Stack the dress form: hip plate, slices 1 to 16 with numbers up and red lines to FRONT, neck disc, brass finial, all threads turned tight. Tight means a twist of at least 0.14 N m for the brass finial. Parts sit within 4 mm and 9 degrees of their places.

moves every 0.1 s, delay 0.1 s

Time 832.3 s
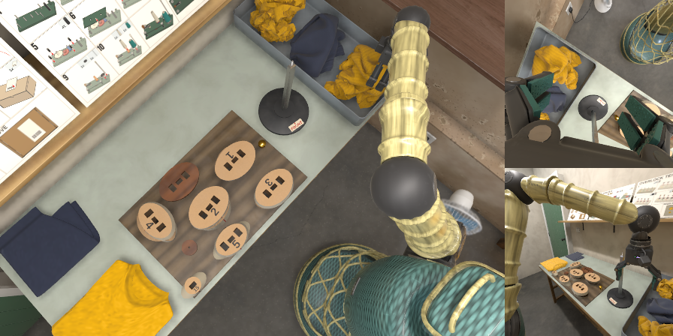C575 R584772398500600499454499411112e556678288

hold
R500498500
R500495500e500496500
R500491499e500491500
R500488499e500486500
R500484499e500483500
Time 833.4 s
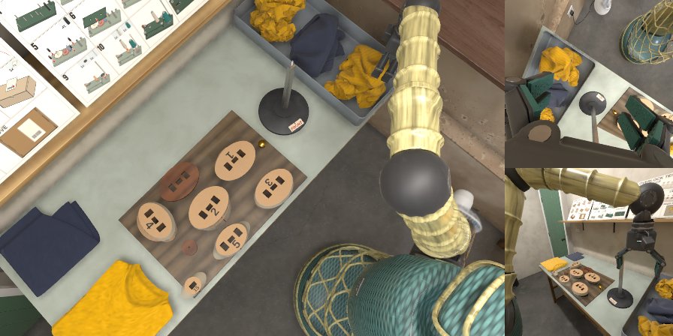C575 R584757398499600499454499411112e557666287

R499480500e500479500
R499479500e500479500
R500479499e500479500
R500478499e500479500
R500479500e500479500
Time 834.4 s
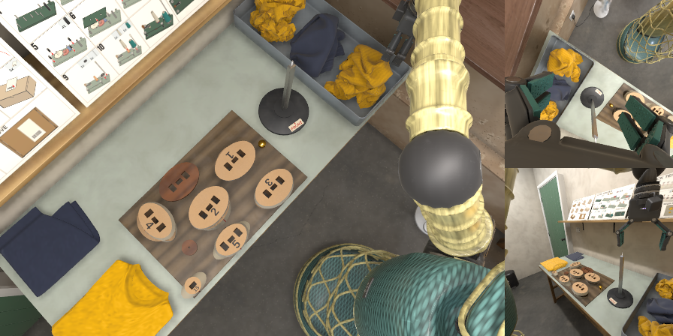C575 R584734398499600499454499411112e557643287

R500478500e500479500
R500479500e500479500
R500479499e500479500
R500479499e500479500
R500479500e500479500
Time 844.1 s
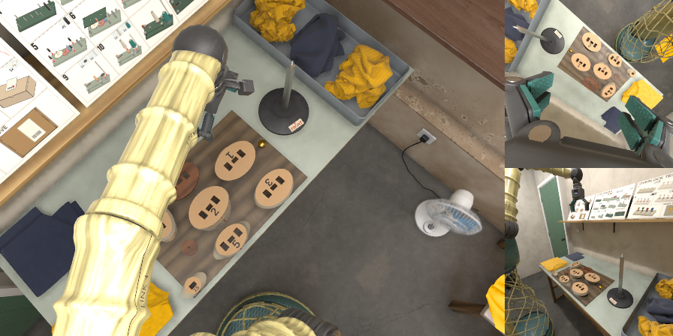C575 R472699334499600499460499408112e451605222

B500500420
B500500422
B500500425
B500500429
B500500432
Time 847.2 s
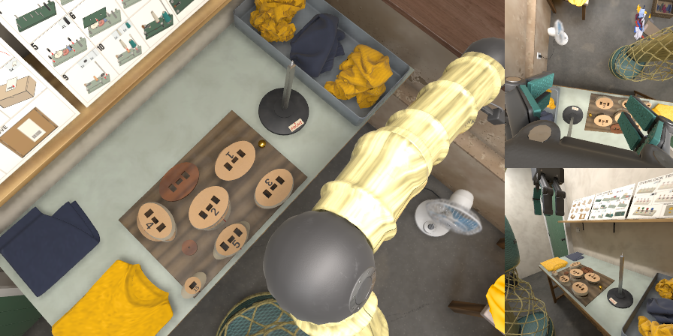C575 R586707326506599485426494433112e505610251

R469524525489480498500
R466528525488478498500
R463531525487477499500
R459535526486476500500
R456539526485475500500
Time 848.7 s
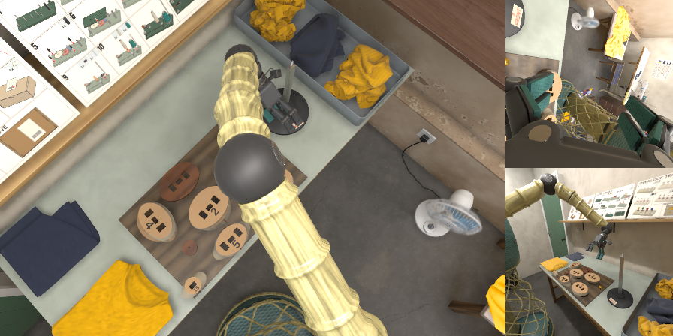C575 R510774356555569453545428447112e486657290

R435552491484476509500e492542516
R437550488484477510500e494541514
R439547485484478511500e494541512
R441543484485479511500e495541511
R443540483486480511500e496541509
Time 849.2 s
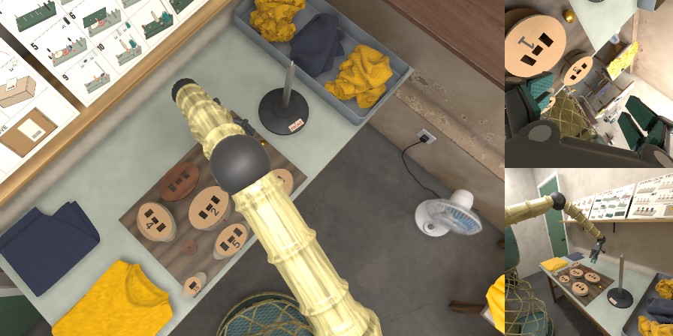C575 R475802351564565459571429499112e481681298

R446537483487482511500e497541508
R450533483488484511500e499539507
R454529483488486511500e497539505
R458527484489487511500e498537503
R461524486490488511500e500536503
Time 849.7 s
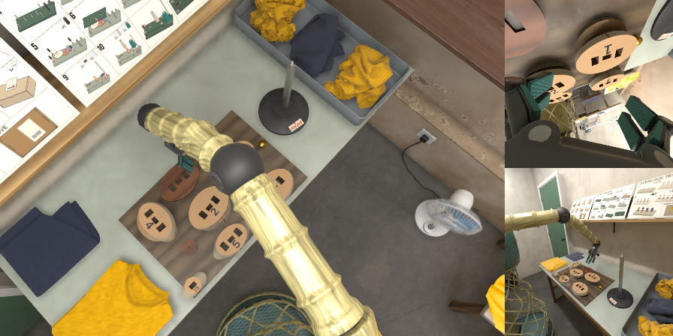C575 R444823340564568464576451543112e479704302

R466521488490490510500e502535502
R471520489491491510500
R475518491492492509500e501530499
R478515492493494509500e505529502
R483515494493495508500e505529501
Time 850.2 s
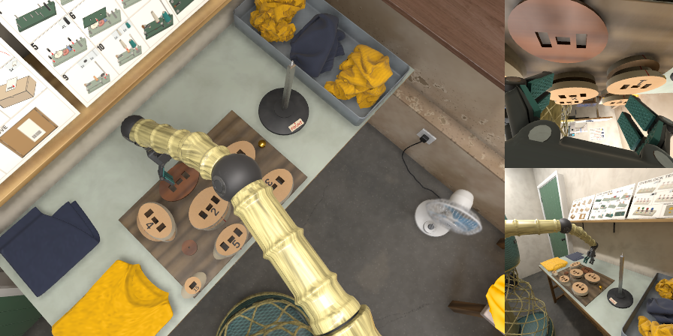C575 R428833334559572463573473563112e478723302

R487514496494496507500e501525499
R489513496494496506500e502522497
R491511496495497505500e502519497
R494510497496498505500e503518499
R496509499496498504500e503517498
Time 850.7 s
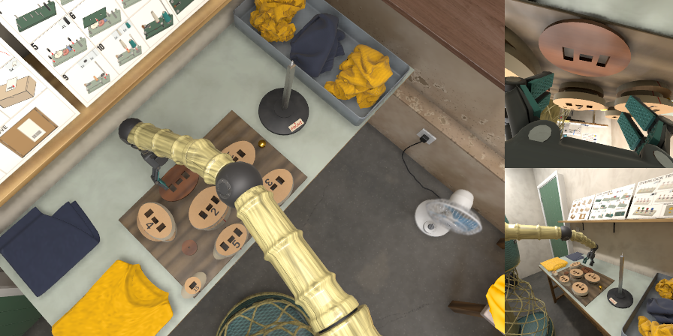C575 R420841331553574458570491571112e479737301

R497508499496498503500e502516497
R497507498497499503500e502512499
R498504500498499502500e502508498
R500504499
R500503499499500501500
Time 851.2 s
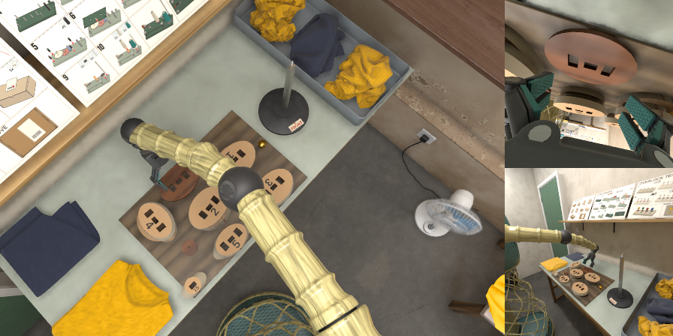C575 R419845331550574455568499573112e480745300

hold
hold
hold
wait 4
R500499500500500500460
R500499500500500500460
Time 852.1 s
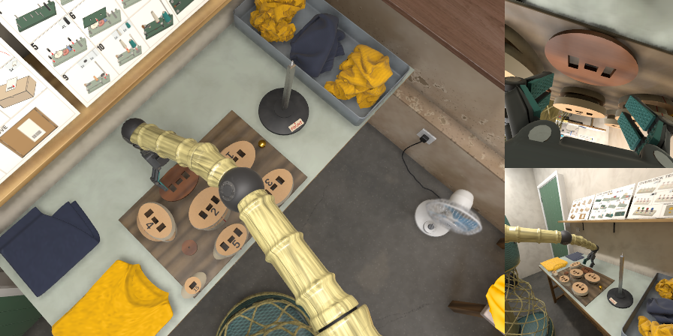C575 R419845331549574454568500573112e480746300

R500500500500500500460
R500500499500500500463
hold
hold
R500501499
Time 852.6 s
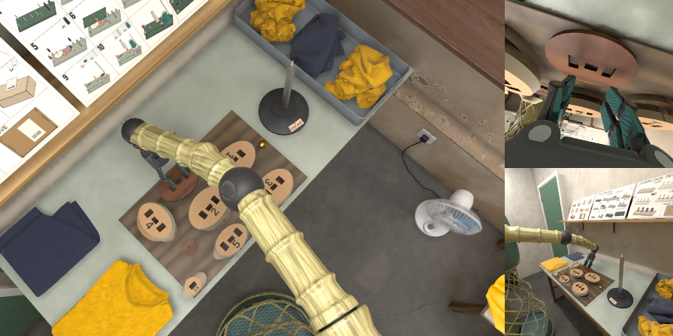C575 R419845331549574454568500573055e480746300

R501507496500499500500
R501514493
R501518493
R500518495501499500500
R500515497
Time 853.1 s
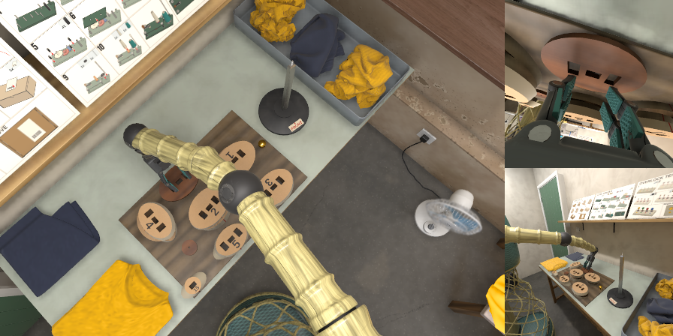C575 R419851329550574455567500574055e480749299

R500511499
R501506500
R500502500
hold
hold
R500499500500500500460
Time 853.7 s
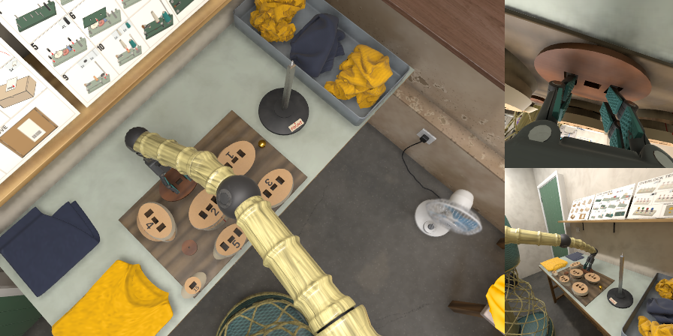C575 R419855328550574455567500574055e478753296

R500499500500500500460
R500500500500500500460
R500500500500500500490
R500498500500500500490
R500492500500500500490
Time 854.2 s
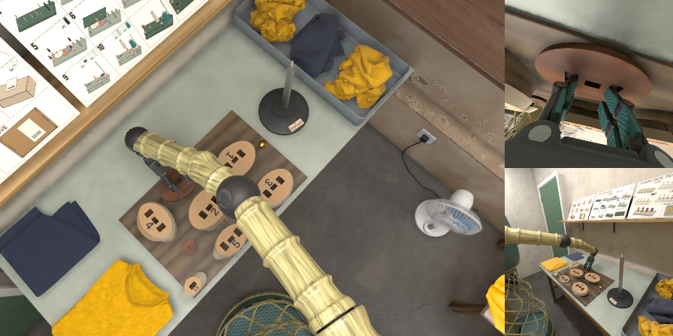C575 R419855328550574455567500574047e478753296

R500484500
R500473500
R500462500499501500500
R502451502499506500500e522462521
R506446504499511500500e531460524
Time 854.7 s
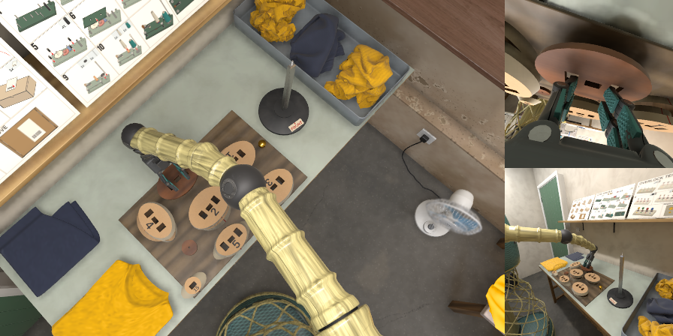C575 R419844328550574456567500574047e482741302

R510452507499519501500
R512463508499525501500
R513472510499528500500
R513477511499528500500
R515480512499528500500
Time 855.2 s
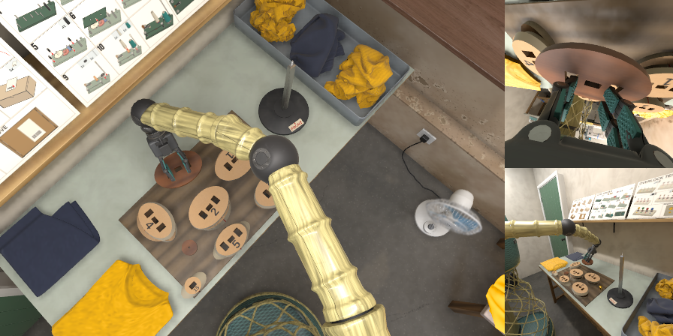C575 R424823331534575443586500550047e502724315

R517482513499528501500
R518484514499528501500
R519486515499528501500e554490512
R519486515499528501500
R519486515499528501500
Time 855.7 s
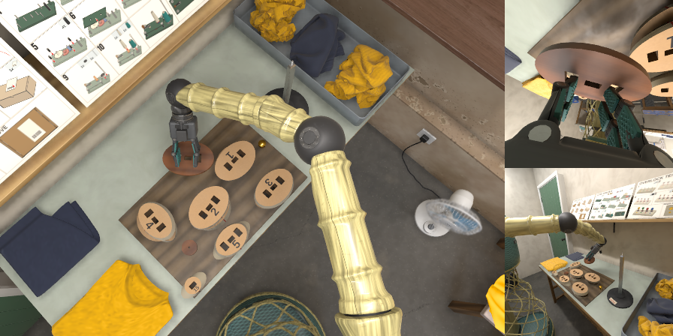C575 R432813338501575434600500501047e528715323

R518486515500528500500
R519486515500528500500
R519486515499528501500
R519487516499528501500
R518487515500527500500
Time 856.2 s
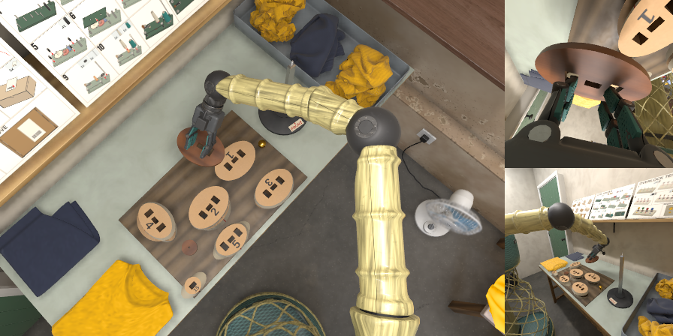C575 R442806346467575442587500451047e556707325

R518486515500527500500
R519486515500527501500
R519487514500527501500
R518487514500527500500
R517486514500527500500
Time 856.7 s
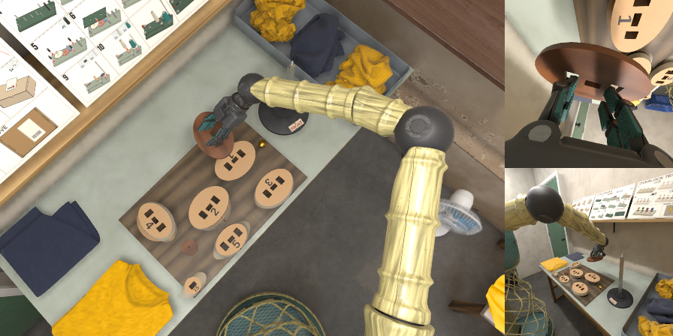C575 R452800355442574466551500414047e578696321

R518486514500526500500
R519487514500526500500
R518487514500527500500
R517487514500527500500
R517487513500527500500
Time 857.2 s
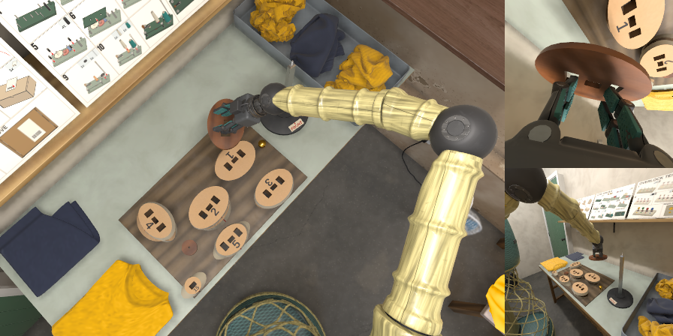C575 R463792364433574503496500400047e588680314

R517487513500527499500
R517487513500526499500
R517487514500526499500
R519486515500527499500
R522485517500526499500
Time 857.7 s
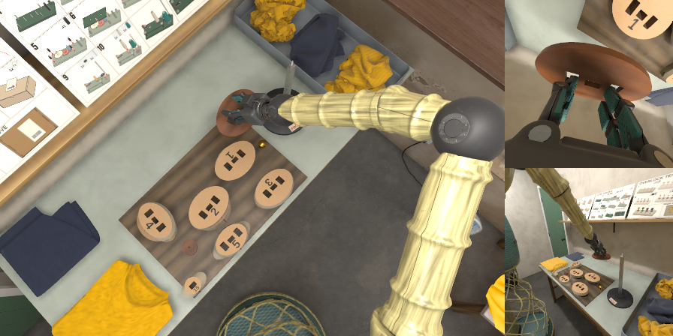C575 R474786372442574535448499415047e575654307

R525483518500522499500
R525482519500517499500
R521485516500509499500
R514490512500503499500
R506495506
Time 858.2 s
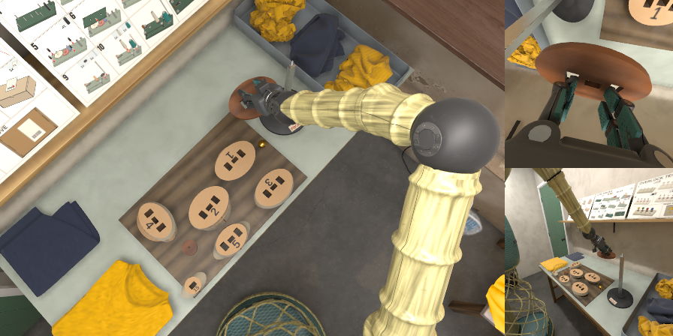C575 R486777381458574553421500438047e561638298

hold
R499500499
hold
hold
R500498500
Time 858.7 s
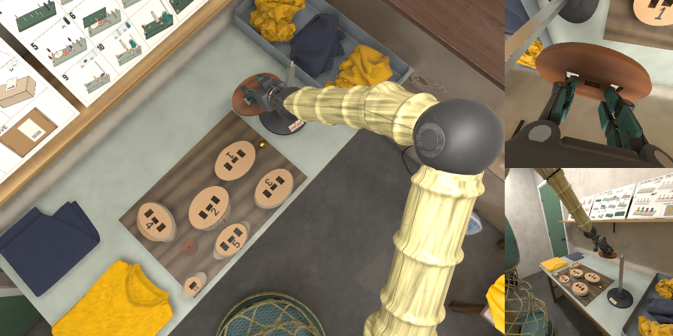C575 R488776383459574553421500439047e562638298

R501493500
R500485499
R499476498
R500469500
R508465507
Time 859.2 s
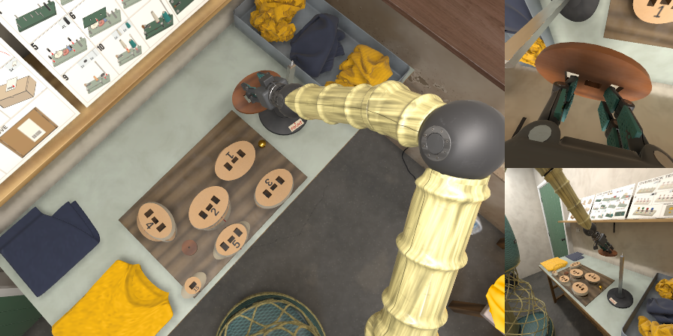C575 R489770383459574553421500439047e562634294

R518467515
R528480522
R535493527
R536499530
R534500528
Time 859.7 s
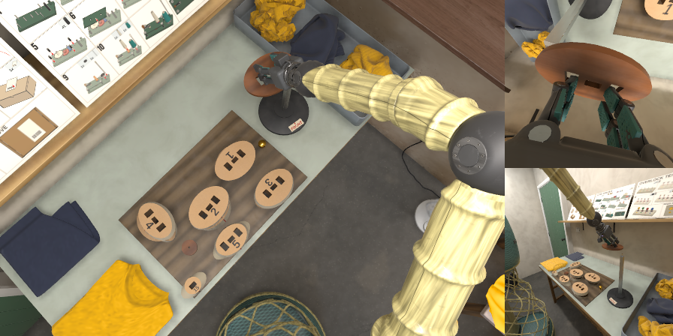C575 R500757392459574553421500439047e572630290

R528500522
R522500517
R516502511
R509504506500501500500
R504503503
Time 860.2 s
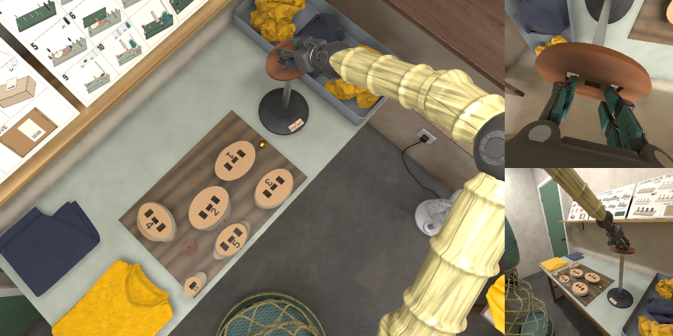C575 R514758404459574553421500439047e584638293

hold
hold
hold
R498499499
R498501499
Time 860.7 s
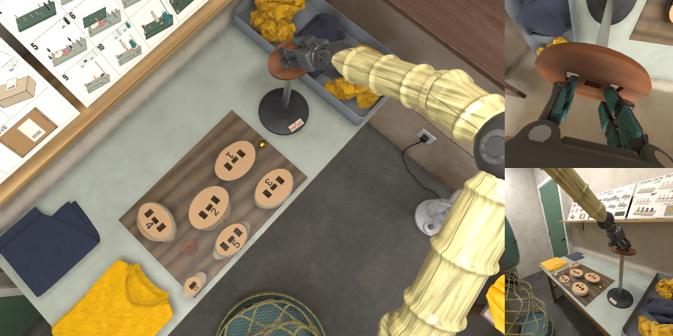C575 R515759405459574553420500440047e584639294

R498507500
R499512500
R499515500
R500516500
R500513500
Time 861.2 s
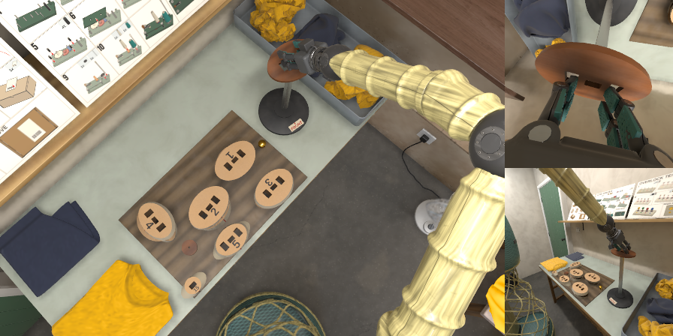C575 R515764405459574553420500440047e584642296

R499512499
R499515498
R500521499
R500536500
R500543501
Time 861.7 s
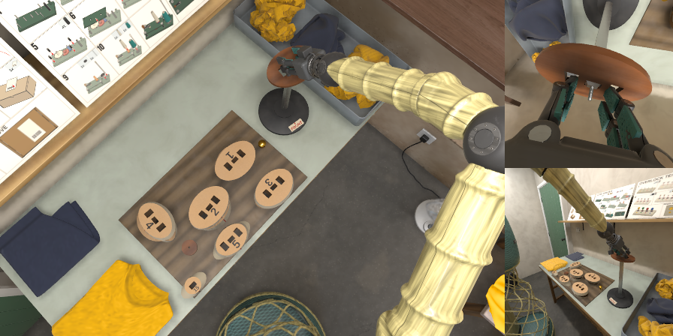C575 R515773405459574553420500440047e584647300

R500548500
R500549500
R501552500
R501553500
R502553500
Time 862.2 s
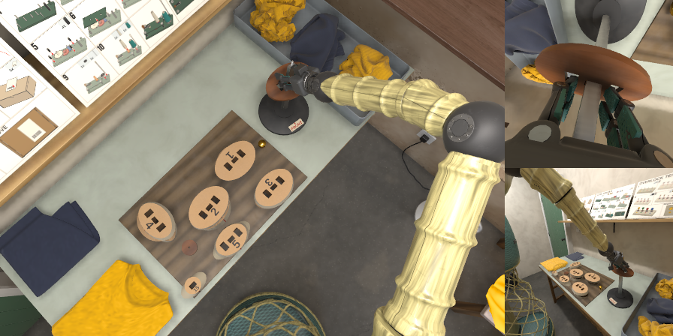C575 R514799405459575553420499439047e586666310

R502552500
R502552500501501499500
R502552500
R502551501
R503547501
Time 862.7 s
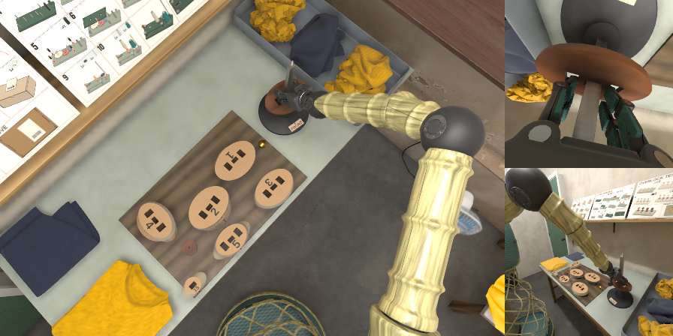C575 R514828405460575553420500440047e586690318

R503539500
R503530501
R502519501
R503511501
R503505501
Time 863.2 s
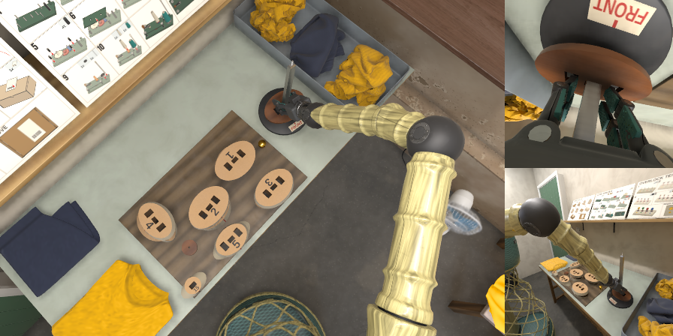C575 R514847404459574553420499440047e587708320

hold
hold
R502500501500500499510
R502500501500500499508
R501499501
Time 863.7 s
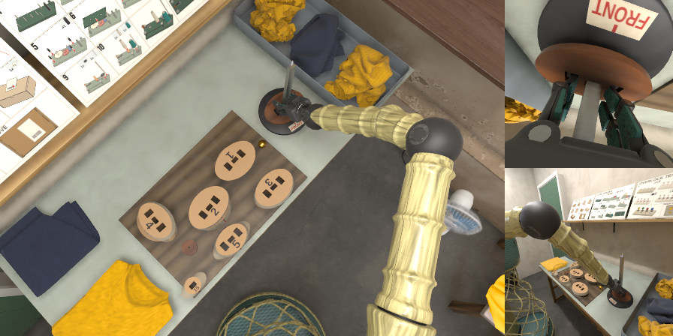C575 R514849404459574553420499439052e587710320

R498498500
R500496498
R503491495e506493498
R507484490
R511478484
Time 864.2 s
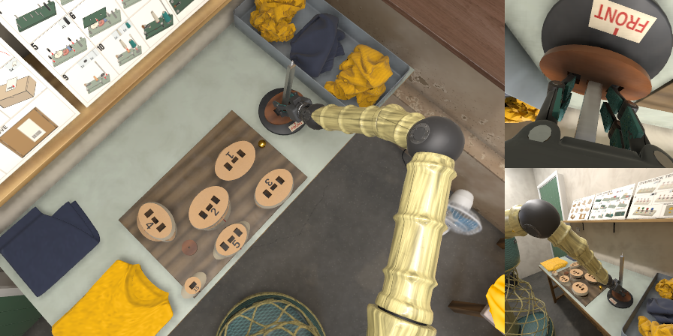C575 R515848404460575553420500439055e588708320

R513472478500498500500
R515464471500495499500
R510465465499488499500
R497473460499479499500
R486483458498473498500
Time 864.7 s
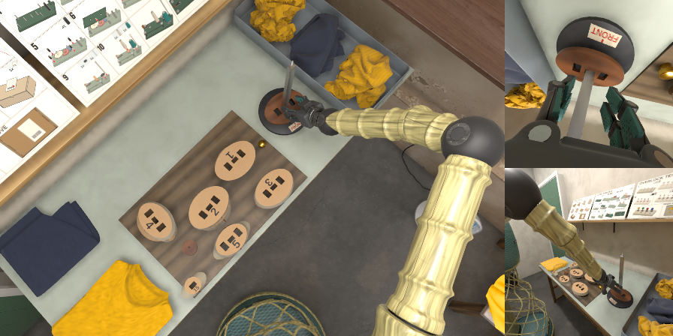C575 R522832391455575549426500433055e601692313

R479488459498470497500
R477490461498470497500
R477490464499470498500
R477490468499470499500
R478491473499470499500
